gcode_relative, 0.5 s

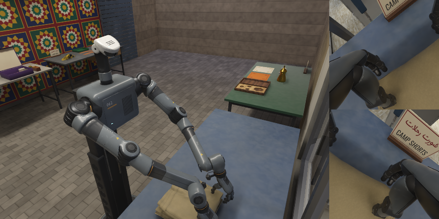R 668 -41 74, -32 5 -95, 95 5 -31, 58, tips 17 9 124, 27 84 125, 6 84 125, -16 84 121. L 656 143 71, -30 -6 -95, -95 -6 31, 58, tips 17 -10 124, 27 -83 125, 6 -84 124, -16 -84 121. Base. Camera 915 -631 1071, -54 69 -49, 80 59 -5

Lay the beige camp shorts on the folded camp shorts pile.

T1 G91 G1 X2.4 Y0.2 Z1.3 A0.0 B0.0 C0.0 S57.8
T2 G91 G1 X4.8 Y0.7 Z1.5 A0.0 B0.0 C0.0 S58.1
